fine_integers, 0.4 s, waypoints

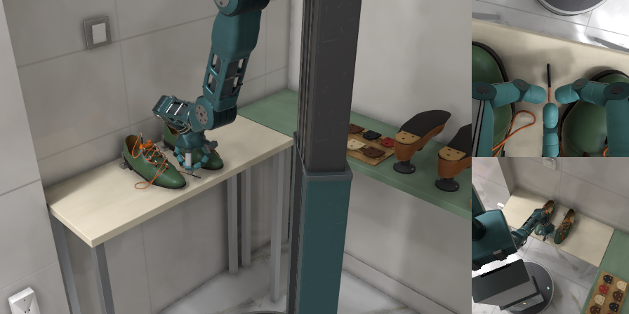R 226 -319 22, 1 0 -100, 92 39 1, 13, tips 0 -15 136, 13 7 136, -13 7 136. Base. Camera 148 1215 934, -4 -87 -49, -100 5 -1
22554,-31942,2154,17281,26183,54,1309,0,-1470,13621,1297,749,13605,-1287,743,13615,0,0,0

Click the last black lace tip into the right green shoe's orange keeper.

22665,-32065,2150,16740,26648,-2,1287,0,-1429,13658,1277,806,13599,-1258,738,13666,-12,1,3
